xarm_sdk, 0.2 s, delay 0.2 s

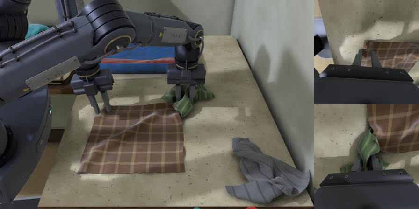R 580 107 20, 1 0 -100, -99 13 -1, 28. L 322 96 20, 19 -2 -98, 97 -11 19, 25. Base. Camera 398 -712 611, 9 80 -59, 99 -11 0
right.set_servo_cartesian([579.6, 107.2, 20.1, -179.4, -0.1, -97.2])
right.set_gripper_position(216)
left.set_servo_cartesian([322.0, 95.8, 20.0, 168.9, -0.2, 83.3])
left.set_gripper_position(197)
base.move(0.0, 0.0, 0.0)

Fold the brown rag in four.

right.set_servo_cartesian([576.9, 107.7, 44.5, -179.3, 0.0, -97.1])
right.set_gripper_position(311)
left.set_servo_cartesian([321.4, 96.3, 32.8, 169.1, -0.2, 83.4])
